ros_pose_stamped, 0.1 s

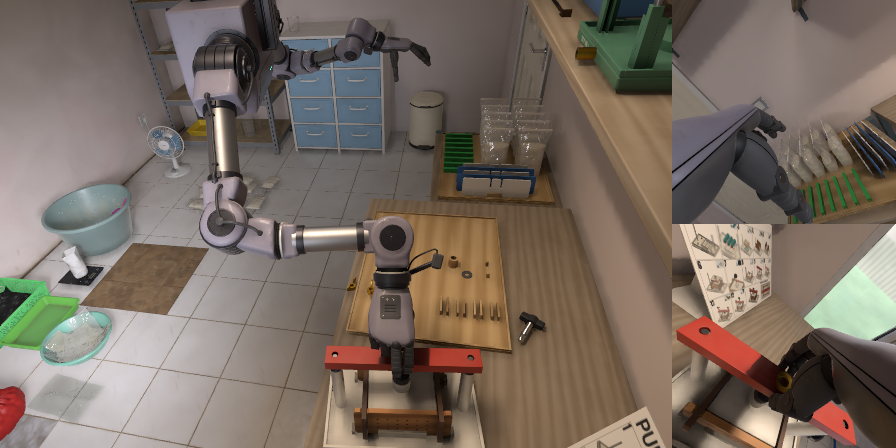R 387 -663 185, 0 0 -100, -5 -100 0, 32, tips 15 24 124, 23 71 125, 5 71 126, -12 43 56, -28 40 51. L 499 380 347, 43 0 -91, -91 0 -43, 96, tips 15 12 123, 26 -105 124, 5 -106 125, -16 -106 122, -40 -102 103. Base. Camera 347 -1158 872, -8 79 -61, 100 4 -8
right_pose: {position: {x: 0.3875, y: -0.6625, z: 0.1850}, orientation: {x: 1.000, y: -0.023, z: 0.002, w: 0.001}}
right_gripper: {position: 0.0316}
right_thumb: {thumb_x: 0.0151, thumb_y: 0.0240, thumb_z: 0.1244}
right_index: {index_x: 0.0226, index_y: 0.0705, index_z: 0.1253}
right_middle: {middle_x: 0.0050, middle_y: 0.0707, middle_z: 0.1258}
right_ring: {ring_x: -0.0118, ring_y: 0.0428, ring_z: 0.0559}
right_little: {little_x: -0.0277, little_y: 0.0401, little_z: 0.0510}
left_pose: {position: {x: 0.4985, y: 0.3804, z: 0.3472}, orientation: {x: -0.689, y: 0.691, z: -0.153, w: 0.155}}
left_gripper: {position: 0.0960}
left_thumb: {thumb_x: 0.0150, thumb_y: 0.0120, thumb_z: 0.1231}
left_index: {index_x: 0.0259, index_y: -0.1054, index_z: 0.1244}
left_middle: {middle_x: 0.0050, middle_y: -0.1062, middle_z: 0.1253}
left_ring: {ring_x: -0.0161, ring_y: -0.1063, ring_z: 0.1217}
left_little: {little_x: -0.0397, little_y: -0.1020, little_z: 0.1032}
base: {forward: 0.0000, left: 0.0000, turn_left: 0.000}

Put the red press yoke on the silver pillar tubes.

right_pose: {position: {x: 0.3878, y: -0.6644, z: 0.1862}, orientation: {x: 1.000, y: -0.023, z: 0.002, w: 0.001}}
right_gripper: {position: 0.0166}
right_thumb: {thumb_x: 0.0198, thumb_y: 0.0629, thumb_z: 0.1081}
right_index: {index_x: 0.0206, index_y: 0.0499, index_z: 0.1190}
right_middle: {middle_x: 0.0050, middle_y: 0.0514, middle_z: 0.1184}
right_ring: {ring_x: -0.0117, ring_y: 0.0429, ring_z: 0.0558}
right_little: {little_x: -0.0275, little_y: 0.0402, little_z: 0.0509}
left_pose: {position: {x: 0.4989, y: 0.3800, z: 0.3472}, orientation: {x: -0.689, y: 0.691, z: -0.153, w: 0.155}}
left_thumb: {thumb_x: 0.0150, thumb_y: 0.0119, thumb_z: 0.1231}
